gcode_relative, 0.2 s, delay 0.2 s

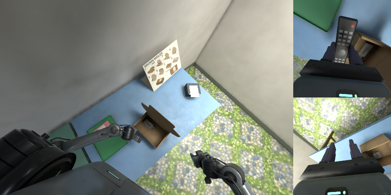R 292 -290 1009, 18 0 -98, -69 71 -13, 44. L 191 144 928, 0 0 -100, 100 -4 0, 44. Base. Camera 209 28 1811, 32 18 -93, 49 -87 0

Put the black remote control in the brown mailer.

T2 G91 G1 X26.9 Y-42.8 Z-3.9 A0.1 B0.0 C-2.2 S37.6
